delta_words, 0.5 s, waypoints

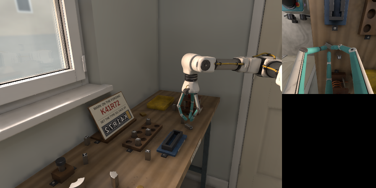R 231 440 878, 0 100 0, -52 0 86, 16, tips 0 -14 200, 13 7 200, -13 7 200. Base. Camera 499, -1 32 95, 100 4 0

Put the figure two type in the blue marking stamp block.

R right 8 up 4 near 14 open 19t500491500i508505500m492504500
